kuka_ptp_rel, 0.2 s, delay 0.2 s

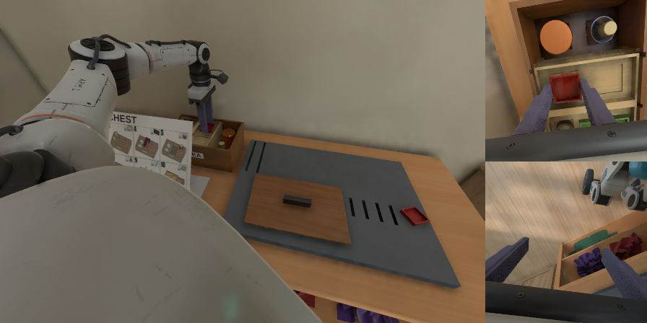R joints 14 99 24 131 -57 111 -132, 250 -351 302, 0 0 -100, 0 100 0, 128. L joints 104 69 -119 51 104 -81 104, 448 646 104, 0 0 -100, -82 -57 0, 49. Torso joints 360. Base. Head 49 44. Camera 124 62 533, 47 54 -69, 75 -66 0

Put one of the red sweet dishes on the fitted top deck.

R: PTP_REL {A1 -0.03, A2 0.06, A3 0.01, A4 0.00, A5 0.03, A6 -0.05, A7 -0.01}
L: PTP_REL {A1 0.00, A2 0.06, A3 0.03, A4 0.07, A5 0.00, A6 0.10, A7 0.00}
L: GRIP(63.9)
